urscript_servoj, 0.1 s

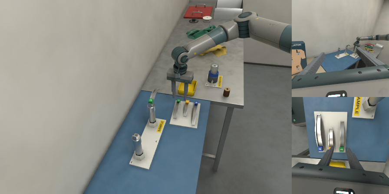R joints 68 72 -84 98 -99 76 -45, 530 -513 73, 0 1 -100, 95 -30 0, 52. L joints -9 34 51 130 -60 80 -19, 395 352 369, 53 -84 -7, -80 -53 29, 128. Torso joints 760. Base. Camera 553 353 835, 14 -74 -66, -99 -11 -9
servoj([1.1954, 1.2508, -1.4743, 1.7175, -1.7210, 1.3292, -0.7864]) # right
rq_move(152) # right
servoj([-0.1546, 0.6013, 0.8846, 2.2762, -1.0436, 1.3999, -0.3310]) # left
rq_move(0) # left
set_torso([0.760])
set_base([0.000, 0.000, 0.0000])

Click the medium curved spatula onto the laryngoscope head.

servoj([1.1807, 1.2420, -1.4812, 1.6767, -1.7288, 1.3097, -0.9455]) # right
set_base([0.000, 0.000, 0.0001])
